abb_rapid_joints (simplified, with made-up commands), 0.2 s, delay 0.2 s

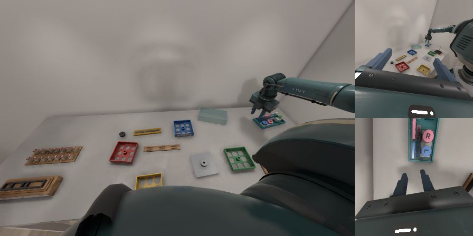R joints 42 88 -58 80 -99 71 78, 362 -636 74, 2 -17 -99, -99 -12 0, 34. L joints -9 42 47 115 -46 90 -53, 318 331 331, 32 -95 -7, -95 -32 -7, 110. Torso joints 384. Base. Head -25 45. Camera 103 -34 534, 64 -30 -71, -42 -91 0
T_ROB_R: MoveAbsJ [41.7,88.0,-58.4,80.1,-98.6,70.9,77.7], v10, fine, tool0;
T_ROB_R: g_MoveTo 34.1;
T_ROB_L: MoveAbsJ [-9.3,42.3,47.2,115.1,-46.2,90.4,-53.0], v10, fine, tool0;
T_ROB_L: g_MoveTo 110.0;
Set_torso [383.8];
Set_base [0.0,0.0,0.0];
Set_head [-25.0,44.9];

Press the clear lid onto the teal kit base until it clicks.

T_ROB_R: MoveAbsJ [40.4,91.0,-58.1,91.6,-103.5,61.9,53.9], v300, fine, tool0;
